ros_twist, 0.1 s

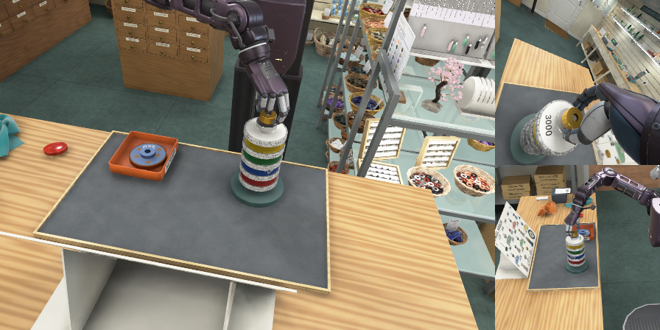R 532 31 240, 0 0 -100, 64 77 0, 42, tips 12 12 104, 20 67 105, 5 67 105, -9 34 53, -18 33 47. Base. Camera 1192 35 661, -75 -4 -66, -14 99 10

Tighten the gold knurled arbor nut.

twist: {linear: {x: 0.005, y: -0.006, z: 0.003}, angular: {x: 0.01, y: 0.03, z: 2.07}}
gripper: {position: 0.042}
thumb: {thumb_x: 0.000, thumb_y: 0.000, thumb_z: 0.000}
index: {index_x: 0.000, index_y: 0.000, index_z: 0.000}
middle: {middle_x: 0.000, middle_y: 0.000, middle_z: 0.000}
ring: {ring_x: 0.003, ring_y: -0.003, ring_z: 0.011}
little: {little_x: 0.000, little_y: 0.000, little_z: 0.000}
cmd_vel: {linear: {x: 0.000, y: 0.000}, angular: {z: 0.00}}
